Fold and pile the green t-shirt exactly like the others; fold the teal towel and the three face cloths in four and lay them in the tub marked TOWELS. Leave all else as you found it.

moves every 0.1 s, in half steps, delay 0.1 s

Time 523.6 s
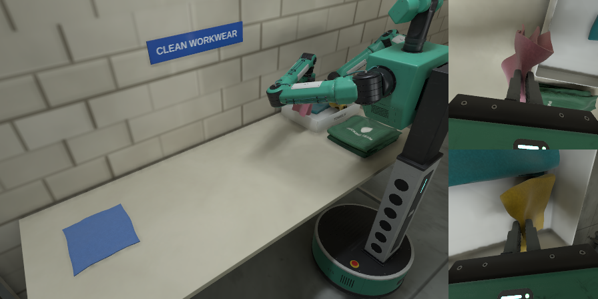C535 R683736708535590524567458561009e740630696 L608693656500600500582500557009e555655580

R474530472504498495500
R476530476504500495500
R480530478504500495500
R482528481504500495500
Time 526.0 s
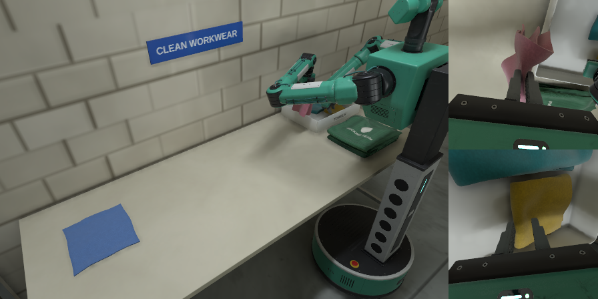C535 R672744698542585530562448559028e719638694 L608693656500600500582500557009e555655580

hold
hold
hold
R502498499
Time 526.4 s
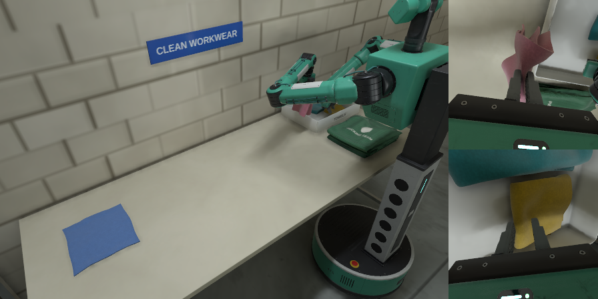C535 R672744698543585530562448559028e719638694 L608693656500600500582500557009e555655580

hold
hold
hold
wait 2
R494470492
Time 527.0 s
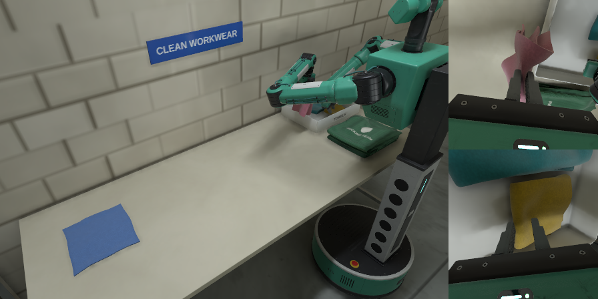C535 R672744698543585530562448559028e719638694 L608693656500600500582500557009e555655580

R489442489500500503500
R490428490496502508500
R499426493491504515500
R511426501489506521500
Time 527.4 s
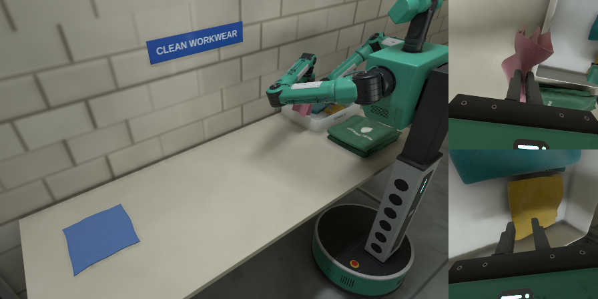C535 R670734697540587529564451559028e721632695 L607693656500600500582500557009e555655580

R522430506487508525500
R534436514485510527500
R543440520482512526500
R551448526484512525500
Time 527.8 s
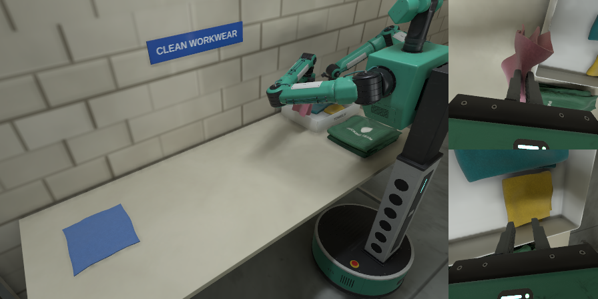C535 R674720698525595518575469559028e742624696 L608693656500600500582500557009e555655580

R559456530487512523500
R560462532489512519500
R556466530489510516500e583492473
R548470526491508515500e569494474
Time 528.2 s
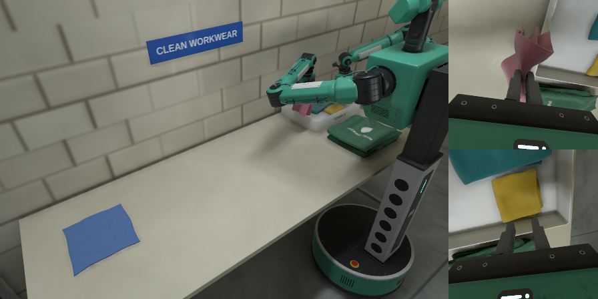C535 R686710704509599506583489554028e766621691 L608693656500600500582500557009e555655580

R542476521493508513500e557500476
R524486512
hold
hold
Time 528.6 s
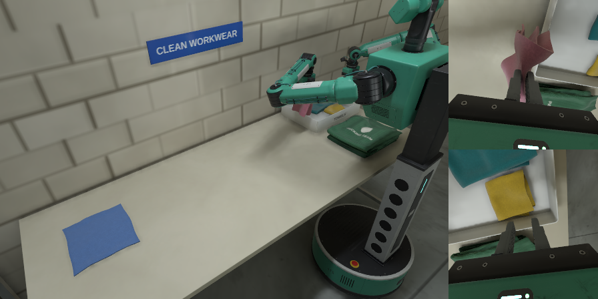C535 R695706709500600500587500550028e779621686 L608693656500600500582500557009e555655580

hold
hold
R502498496
hold
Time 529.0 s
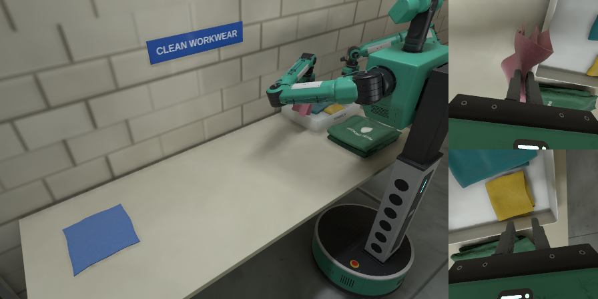C535 R694706709500600500586500550028e779621686 L608693656500600500582500557009e555655580

hold
hold
hold
hold
